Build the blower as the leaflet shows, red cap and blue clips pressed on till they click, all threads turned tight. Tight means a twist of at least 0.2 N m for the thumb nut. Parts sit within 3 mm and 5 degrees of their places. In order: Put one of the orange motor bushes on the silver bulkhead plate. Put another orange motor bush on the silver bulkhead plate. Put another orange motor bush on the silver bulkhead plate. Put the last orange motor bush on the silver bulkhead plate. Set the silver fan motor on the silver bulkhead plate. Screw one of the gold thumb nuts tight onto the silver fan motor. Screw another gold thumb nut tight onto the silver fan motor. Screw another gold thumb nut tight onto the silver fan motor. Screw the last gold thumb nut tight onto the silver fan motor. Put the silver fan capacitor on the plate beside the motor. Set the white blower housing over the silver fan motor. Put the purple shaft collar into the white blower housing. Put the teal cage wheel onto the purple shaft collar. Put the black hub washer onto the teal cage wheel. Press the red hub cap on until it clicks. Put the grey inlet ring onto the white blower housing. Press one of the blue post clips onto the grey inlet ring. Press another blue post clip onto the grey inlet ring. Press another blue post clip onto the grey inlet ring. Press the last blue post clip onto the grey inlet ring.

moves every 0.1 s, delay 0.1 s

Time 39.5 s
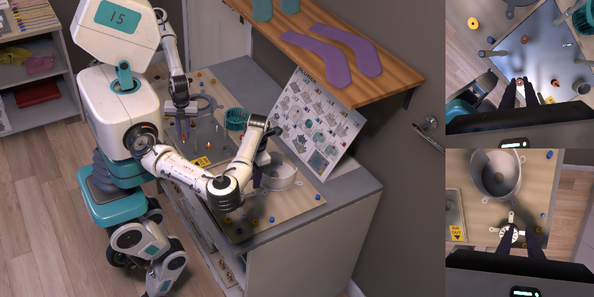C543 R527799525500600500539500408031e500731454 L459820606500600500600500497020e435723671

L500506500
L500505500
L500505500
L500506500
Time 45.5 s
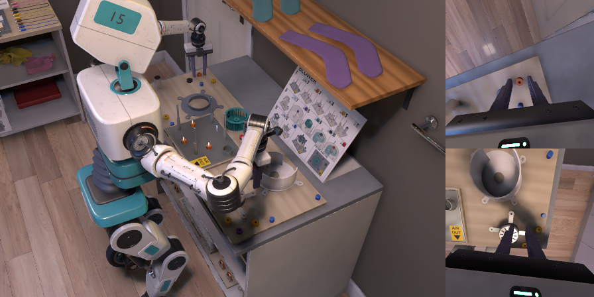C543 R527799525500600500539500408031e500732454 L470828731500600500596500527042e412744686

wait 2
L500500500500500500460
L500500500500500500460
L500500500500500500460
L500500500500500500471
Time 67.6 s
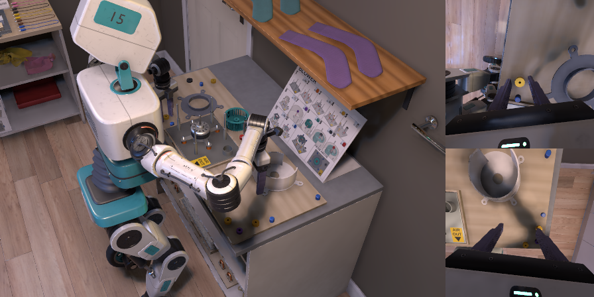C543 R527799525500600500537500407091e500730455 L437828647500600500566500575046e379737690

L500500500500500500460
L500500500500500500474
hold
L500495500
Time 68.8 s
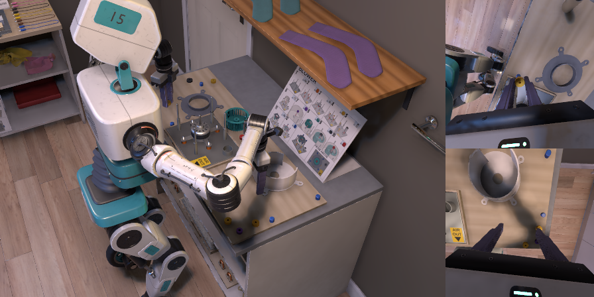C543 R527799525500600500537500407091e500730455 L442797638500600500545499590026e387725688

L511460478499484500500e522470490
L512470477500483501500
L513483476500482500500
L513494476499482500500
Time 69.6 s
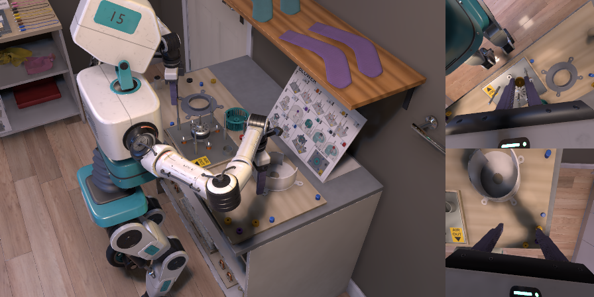C543 R527799525500600500537500407091e500730455 L453783617500600500492500600026e410707678

L511527479500484499500e528495485
L511540482499486500500e532504487
L509547484499487500500
L507546487500489499500
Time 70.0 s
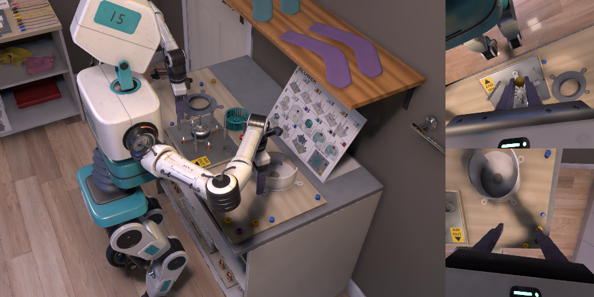C543 R527799525500600500537500407091e500730455 L458799609499600500470499595026e424707671

L505540489500493499500
L503530493499496499500
L502520497499498499500
R500500500 L500512500
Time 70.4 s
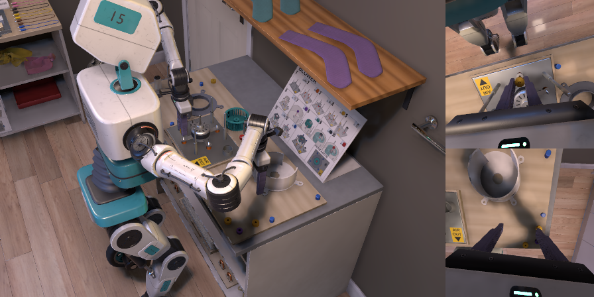C543 R527799525500600500537500407091e500730455 L459813606500600500463500593026e433713668

L500505500
hold
L500500500
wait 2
L500501501
L500503501
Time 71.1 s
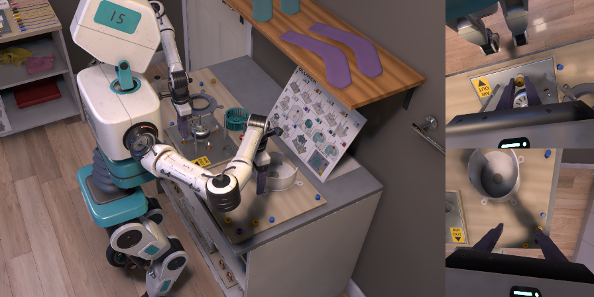C543 R527799525500600500537500407091e500730454 L459814606500600500463500593026e433714668

L500504500
L500505500
L500505500
L500505500
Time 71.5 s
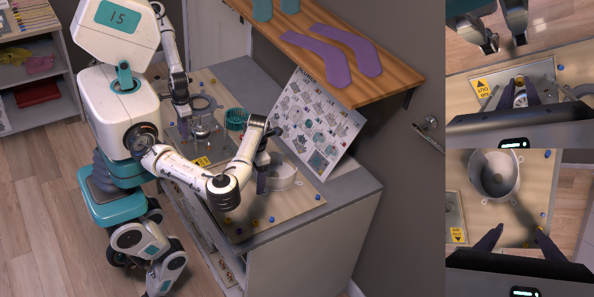C543 R527799525500600500537500407091e500730454 L459816606500600500463500593026e434715668

L500506500
L500506500
L500506500
L500504500
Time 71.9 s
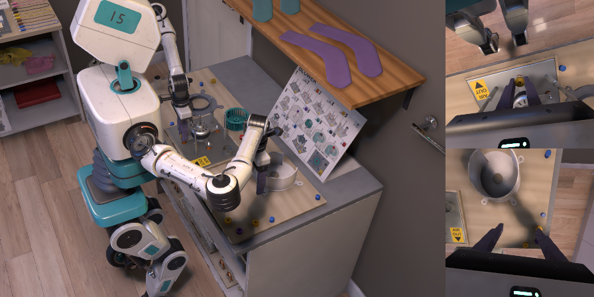C543 R527799525500600500537500407091e500730454 L459819606500600500463500593026e435716668

hold
hold
L500502500500522500500e501500498
L500502500501545500500
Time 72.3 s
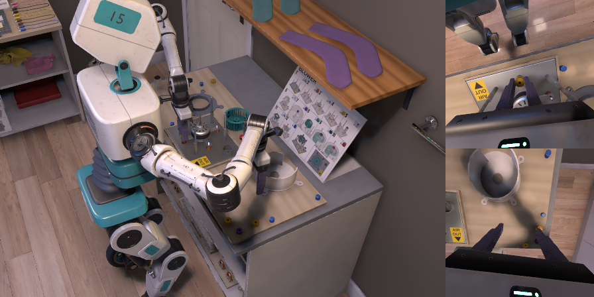C543 R527799525500600500537500407091e500730454 L459819606500600500475500597026e435716668

L500502500500554500500
L500502500500555500500e501504501
L500502500500555500500
L500502500500555500500
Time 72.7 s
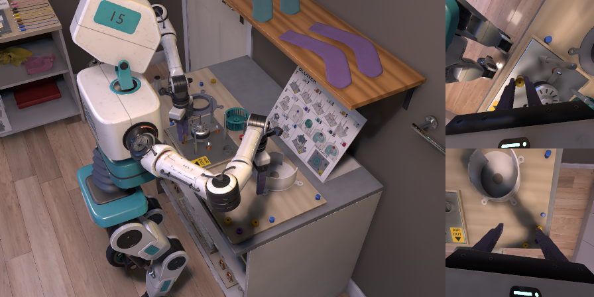C543 R527799525500600500537500407091e500730454 L459819606500600500553500585026e435718669

L500502500500555500500e500503501
L500502500500555500500
L500502500500555500500
L500502500500555500500e501503500
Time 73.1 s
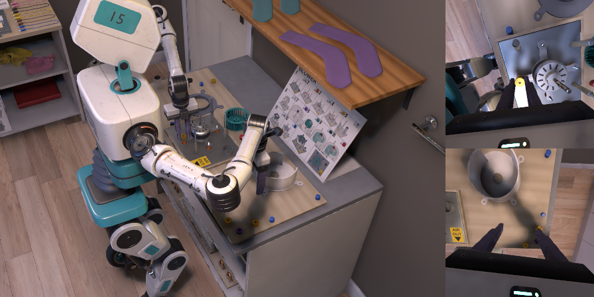C543 R527799525500600500537500407091e500730454 L459819606500600500598500519026e435719669

L500502500500555500500
L500502500500555500500
L500502500500555500500e501503499
L500502500500555500500
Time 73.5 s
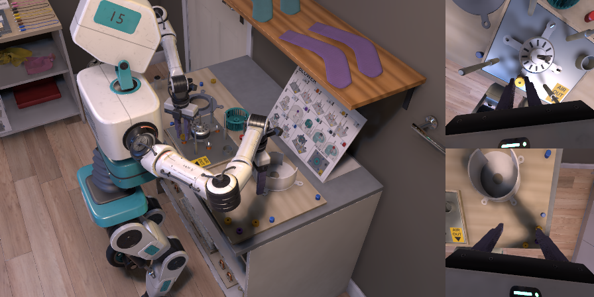C543 R527799525500600500537500407091e500730454 L459819606500600500581500441026e435720670

L500502500500555500500
L501502500500555500500e501502500
L501502500500555500500
L501502500500555500500
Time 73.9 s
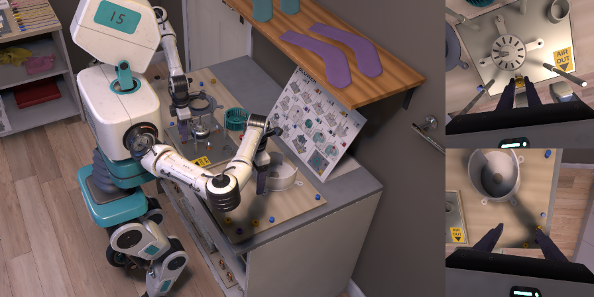C543 R527799525500600500537500407091e500730454 L459819606500600500522500402026e435720670

L501502500500555500500e501502500
L501502500500555499500
L501503500500555499500
L501503500500551500500e501501500
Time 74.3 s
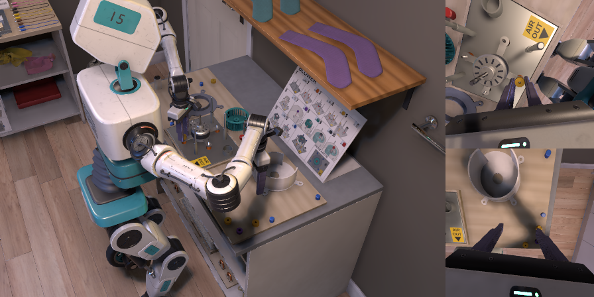C543 R527799525500600500537500407091e500730455 L459819606500600500443500418026e435721670

L500502500500532500500
L500502500500512500500
hold
hold
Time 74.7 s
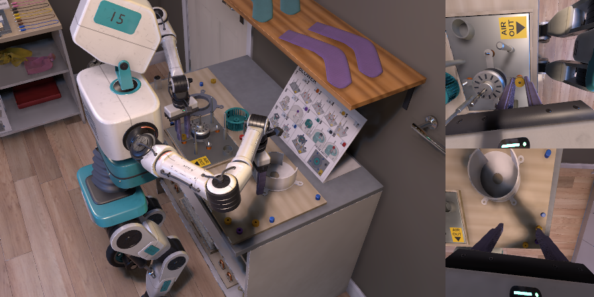C543 R527799525500600500537500407091e500730454 L459819606500600500416500445026e435721670

L500500500
hold
hold
hold
L500500500500500500511
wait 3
L500500500500498500500
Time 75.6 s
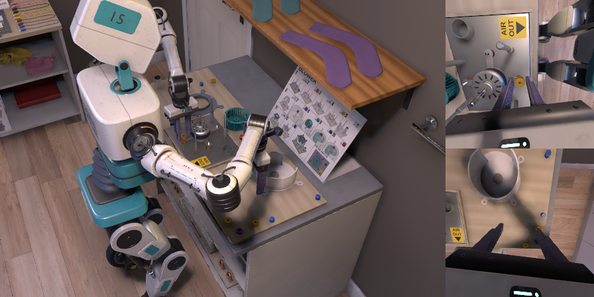C543 R527799525500600500537500407091e500730455 L459819606500600500416500445037e435721670

L500501500500481500500
L500502500500458500500
L500502500500445500500e501497498
L500501500500441500500
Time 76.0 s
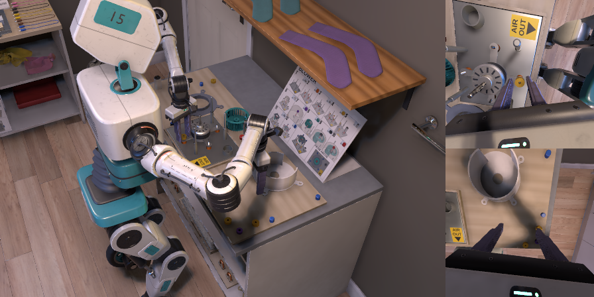C543 R527799525500600500537500407091e500730455 L459820606500600500446500416037e435721670

L500499500500441500500
L500499500500442500500
L500500500500442500500e501497498
L500500500500441500500
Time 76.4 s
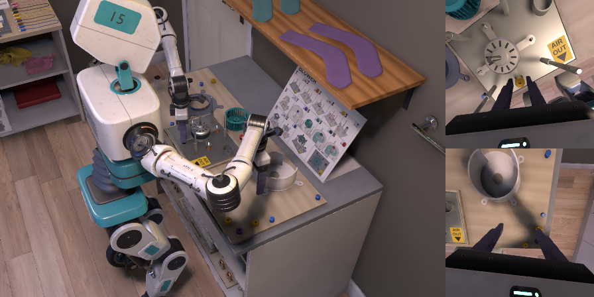C543 R527799525500600500537500407091e500730455 L459820606500600500531500405037e435720670

L500500500500441500500
L500500500500441500500e500497499
L500500500500442500500
L500500500500442500500
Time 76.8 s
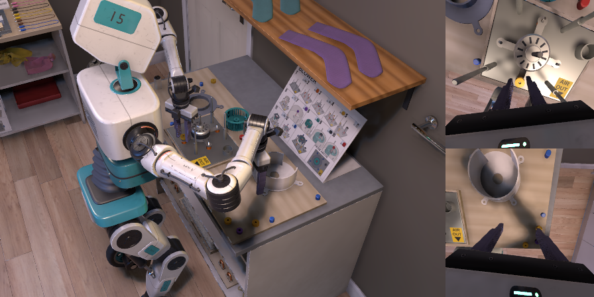C543 R527799525500600500537500407091e500730455 L459820606500600500593500464037e435719669

L500500500500441499500e500496498
L500500500500441499500
L500500499500442500500e501497498
L500500500499442500500
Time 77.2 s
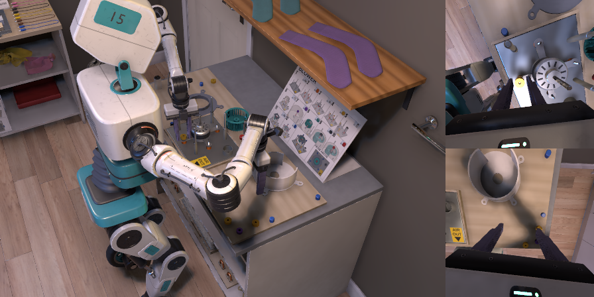C543 R527799525500600500537500407091e500731454 L459820606500600500587500550037e436718668

L500499500500441500500e500495498
L500499500500441500500
L500500500500442500500
L500500500500442500500e500495498
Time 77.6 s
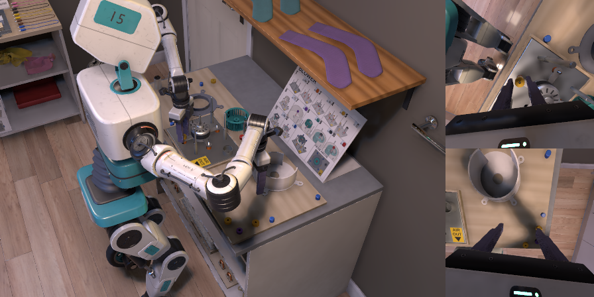C543 R527799525500600500537500407091e500730455 L459819606500600500527500596037e436717668

L500500500500441500500
L500500500500441499500
L500500500500442500500e500495497
L500500500500442500500
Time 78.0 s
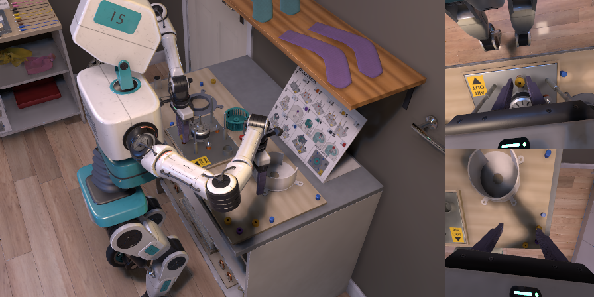C543 R527799525500600500537500407091e500730454 L459820606500600500434500575037e435715667

L500500500500441500500
L500499500500443500500
L500499500500462500500e501495496
L500500500500485500500
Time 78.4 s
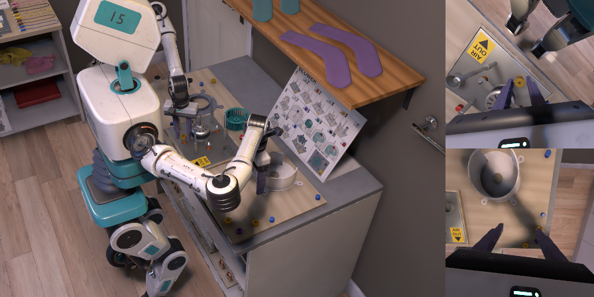C543 R527799525500600500537500407091e500730455 L459819606500600500400500501037e435713666

hold
hold
L500500500500500500463
hold
hold
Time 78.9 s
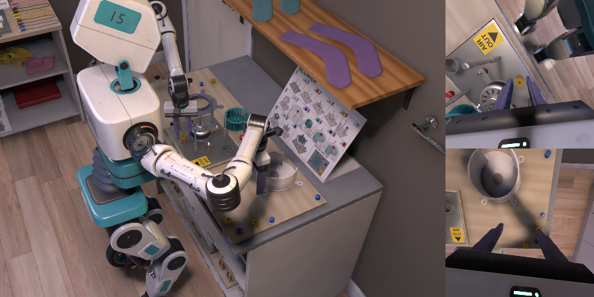C543 R527799525500600500537500407091e500730454 L459819606500600500400500494037e435712666

hold
hold
hold
L500500500500502500500
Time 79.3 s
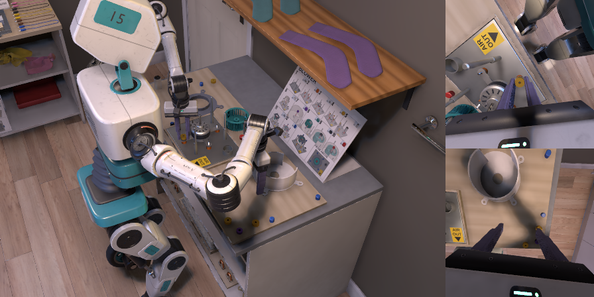C543 R527799525500600500537500407091e500730454 L459819606500600500400500494024e435712666

L500500500500519500500
L500500500500540500500
L500500500500551500500
L500500500501554500500e501503501
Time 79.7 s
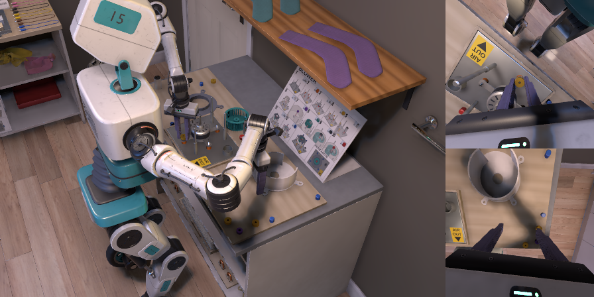C543 R527799525500600500537500407091e500730454 L459819606500600500406500534024e435714666

L500500500501555500500
L500500500500555500500
L500500500500554500500e500503501
L500500500500554500500
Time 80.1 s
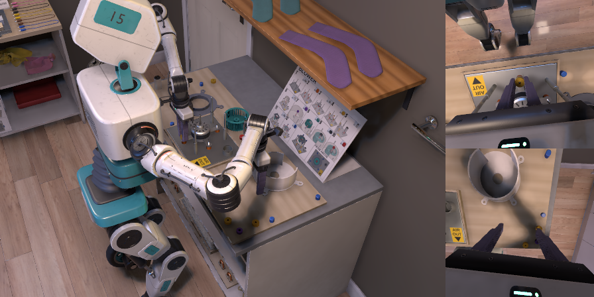C543 R527799525500600500537500407091e500730454 L459819606500600500471500596024e435716668

L500500500500554500500
L500500500500554500500e500503500
L500500500500555500500
L500500500501555500500
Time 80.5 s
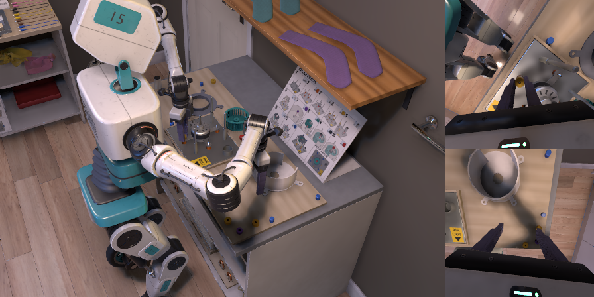C543 R527799525500600500537500407091e500731454 L459819606500600500550500587024e435717669

L500500500501554500500e501502500
L500500500500554500500
L500500500500555500500
L500500500501555500500e502501499
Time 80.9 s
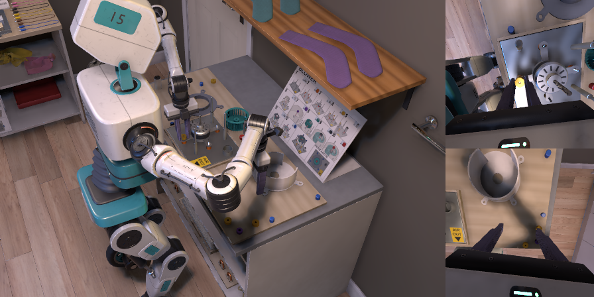C543 R527799525500600500537500407091e500731454 L459819606500600500598500522024e435719669

L500500500500554500500
L500500500500554500500
L500500500500555500500e501501498
L500500500500555500500
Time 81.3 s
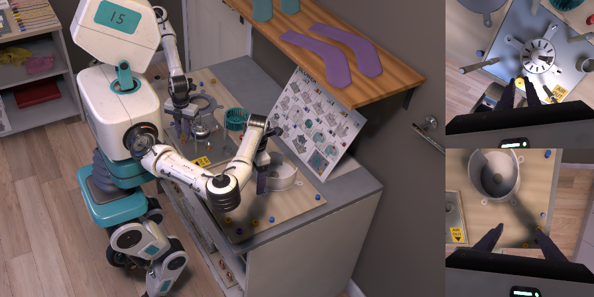C543 R527799525500600500537500407091e500730455 L459819606500600500582500443024e435720670

L500500500500554500500
L500500500500554500500e501502499
L500500500500554500500
L500500500500554500500
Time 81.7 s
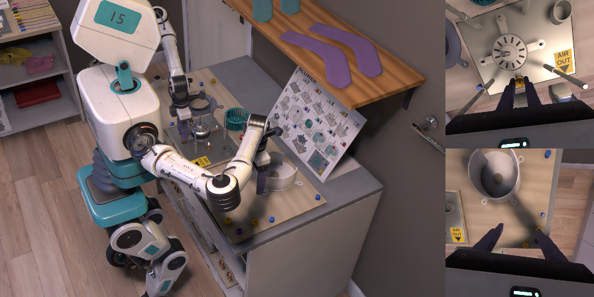C543 R527799525500600500537500407091e500730454 L459820606500600500525500403024e435720670

L500500500500555500500e500500500
L500500500500555500500
L500500500500554500500
L500500500500553500500
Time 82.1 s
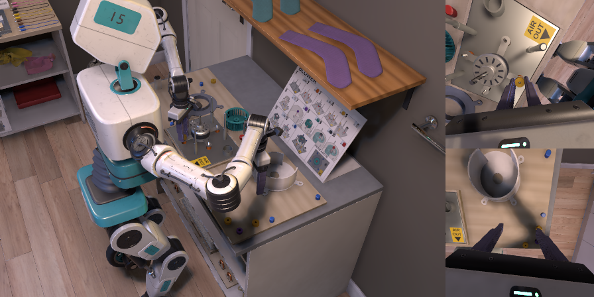C543 R527799525500600500537500407091e500730454 L459820606500600500438500422024e435722670

L500500500500536500500
L500500500500514500500
hold
hold
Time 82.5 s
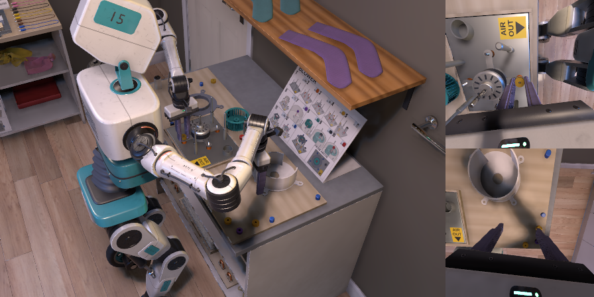C543 R527799525500600500537500407091e500730454 L459820606500600500416500446024e435723671

L500500500500500500512
hold
hold
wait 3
L500500500500491500500e501496497
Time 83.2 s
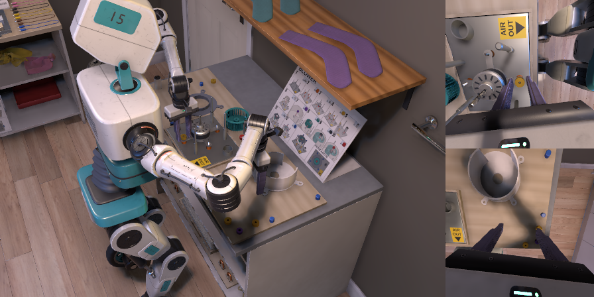C543 R527799525500600500537500407091e500730454 L459820606500600500416500446036e435723671

L500500500500470500500
L500500500500452500500
L500500500500445500500e500498499
L500500500500444500500
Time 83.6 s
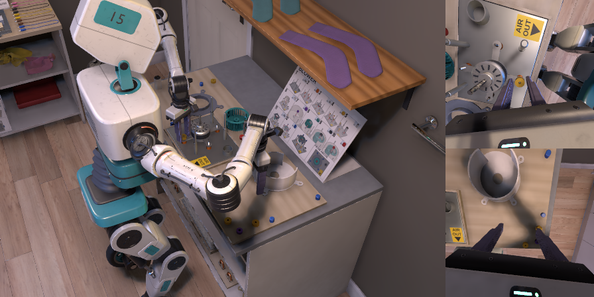C543 R527799525500600500537500407091e500730454 L459820606500600500444500417036e435722670

L500500500500444500500
L500500500500444500500e500497499
L500500500500444500500
L500500500500444500500
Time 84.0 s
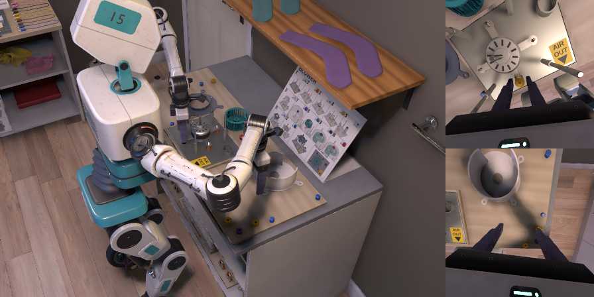C543 R527799525500600500537500407091e500731455 L459820606500600500535500406036e435720670

L500500500500444500500e500497499
L500500500500445500500
L500500500500445500500
L500500500500444500500e500497499
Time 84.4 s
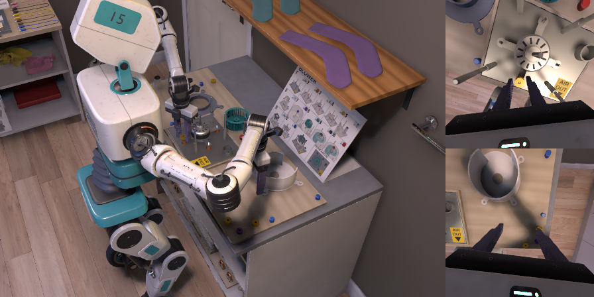C543 R527799525500600500537500407091e500731455 L459820606500600500593500464036e435720669

L500500500500444499500
L500500500500444499500
L500500500500444500500e500497499
L500500500500444500500
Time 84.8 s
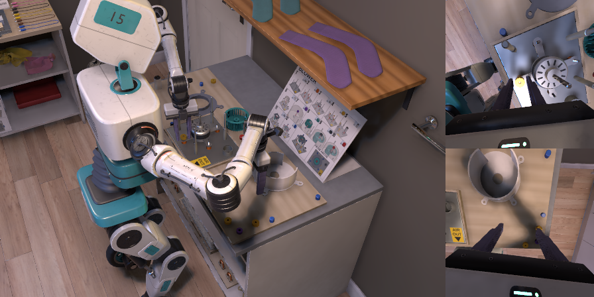C543 R527799525500600500537500407091e500730455 L459820606500600500589500546036e435718669

L500500500500444500500
L500500500500444500500e500496498
L500500500500444500500
L500500500500445500500
